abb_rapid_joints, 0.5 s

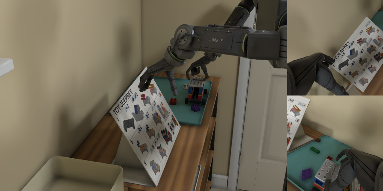R joints 63 98 -119 121 -28 -13 133, 320 -368 902, 7 37 -93, 99 -16 1, 41, tips 16 3 97, 15 76 98, 5 37 53, -8 36 48, -18 35 43. L joints 118 74 -120 121 78 -49 28, 483 258 1119, 0 0 -100, -91 42 0, 81, tips 13 10 103, 18 -89 104, 3 -90 105, -11 -90 102, -24 -88 86. Torso joints 831. Base. Camera 465 1296 1570, 6 -91 -41, -100 -6 -1
T_ROB_R: MoveAbsJ [63.2,98.3,-118.9,120.7,-27.8,-12.8,132.9], vmax, fine, tool0;
T_ROB_R: g_MoveTo 40.7;
T_ROB_R: Set_thumb [15.7,3.3,97.0];
T_ROB_R: Set_index [15.1,75.9,98.3];
T_ROB_R: Set_middle [5.3,37.3,53.1];
T_ROB_R: Set_ring [-8.4,36.3,47.6];
T_ROB_R: Set_little [-18.5,35.3,43.3];
T_ROB_L: MoveAbsJ [117.6,73.5,-120.2,121.5,78.2,-48.9,27.5], vmax, fine, tool0;
T_ROB_L: g_MoveTo 80.6;
T_ROB_L: Set_thumb [12.7,10.4,103.3];
T_ROB_L: Set_index [17.7,-89.0,104.2];
T_ROB_L: Set_middle [3.3,-89.6,105.2];
T_ROB_L: Set_ring [-10.5,-90.1,102.1];
T_ROB_L: Set_little [-23.6,-87.9,85.7];
Set_torso [831.0];
Set_base [0.0,0.0,0.0];

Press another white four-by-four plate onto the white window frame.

T_ROB_R: MoveAbsJ [43.9,102.6,-95.0,108.8,-11.0,0.9,113.6], vmax, fine, tool0;
T_ROB_R: g_MoveTo 40.5;
T_ROB_R: Set_thumb [12.8,3.2,97.3];
T_ROB_R: Set_index [13.2,75.9,98.3];
T_ROB_R: Set_middle [5.3,36.1,61.9];
T_ROB_R: Set_ring [-8.4,34.7,54.0];
T_ROB_R: Set_little [-18.1,33.4,48.1];
T_ROB_L: MoveAbsJ [117.5,73.5,-120.3,121.4,78.1,-48.8,27.6], vmax, fine, tool0;
Set_base [0.0,0.1,0.0];
